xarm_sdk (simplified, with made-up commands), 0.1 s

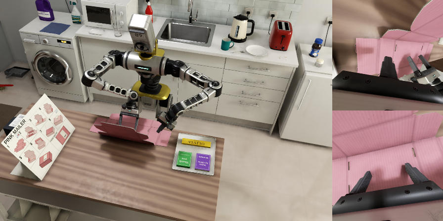R 405 -11 30, 60 2 -80, 4 -100 1, 95. L 429 207 81, 12 -50 -86, -9 -87 49, 0. Base. Camera 1682 557 1373, -73 -18 -65, -26 96 3
right.set_servo_cartesian([404.6, -10.5, 30.0, 179.4, -37.0, 2.6])
right.set_gripper_position(730)
left.set_servo_cartesian([429.5, 206.5, 81.2, 150.3, -8.8, -1.0])
left.set_gripper_position(0)
base.move(0.0, 0.0, 0.0)

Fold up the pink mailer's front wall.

right.set_servo_cartesian([423.5, -29.6, 28.4, 180.0, -24.0, 2.2])
right.set_gripper_position(692)
left.set_servo_cartesian([393.2, 170.3, 71.3, 165.9, -10.7, -5.7])
left.set_gripper_position(6)
